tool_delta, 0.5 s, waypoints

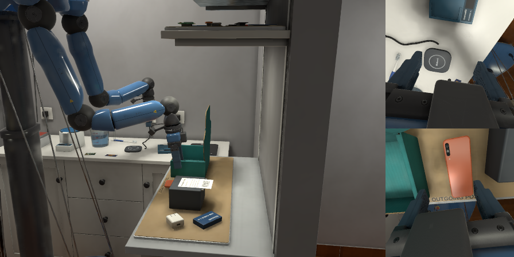R -56 454 1244, 15 99 -1, -4 0 -100, 82. L -253 448 1880, 0 100 0, 6 0 -100, 94. Base. Camera 562, 0 25 97, 100 0 0

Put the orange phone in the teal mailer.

R503526517499503502500 L500500500 B500500500
